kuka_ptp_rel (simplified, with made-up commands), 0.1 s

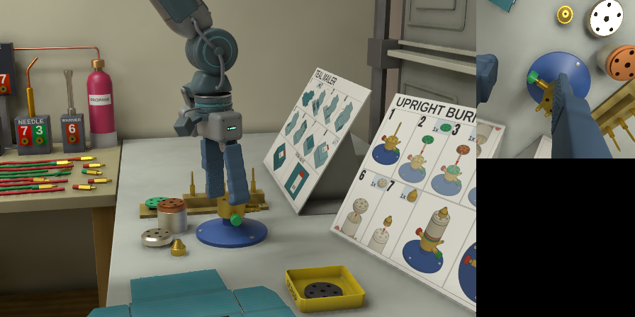R joints 15 47 97 -1 35 -12, 596 -152 95, 1 -2 -100, 2 100 -2, 68. Torso joints 229. Base. Camera 97 -1012 427, 52 82 -26, 84 -54 -1

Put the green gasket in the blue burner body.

PTP_REL {A1 -2.33, A2 -0.40, A3 1.06, A4 -0.11, A5 -0.48, A6 4.78}
